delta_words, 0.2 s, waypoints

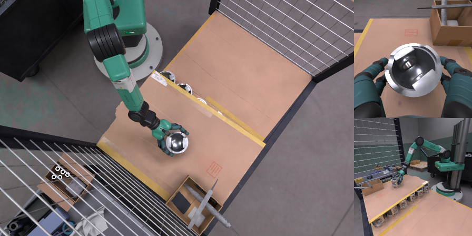R -16 1065 80, 61 64 -46, -60 -1 -80, 105, tips 18 -61 147, 18 61 147, -18 61 147, -18 -60 147. Camera 1484, -1 98 18, 100 1 0

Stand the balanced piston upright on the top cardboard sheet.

R down 1 tipaway 0 open 13t500493500i500506500m500505500r500494500
